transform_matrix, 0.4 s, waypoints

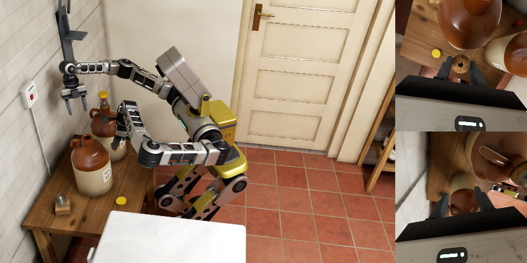R 517 -316 942, -2 24 -97, -100 -9 0, 60. L 401 -88 882, 32 -11 -94, -32 -95 0, 40. Base. Camera 638 1208 1984, -35 -70 -62, -91 41 5
right matrix: 0.085 -0.996 -0.024 0.517 -0.968 -0.088 0.236 -0.316 -0.237 0.003 -0.971 0.942; gripper: 0.060
left matrix: 0.889 -0.323 0.323 0.401 -0.302 -0.946 -0.115 -0.088 0.343 0.004 -0.939 0.882; gripper: 0.040
base: 0.000 0.000 0.000

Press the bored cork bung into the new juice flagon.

right matrix: 0.085 -0.996 -0.024 0.517 -0.968 -0.088 0.236 -0.316 -0.237 0.003 -0.971 0.943
left matrix: 0.715 -0.648 0.263 0.476 -0.607 -0.762 -0.225 -0.113 0.346 0.001 -0.938 0.989; gripper: 0.031
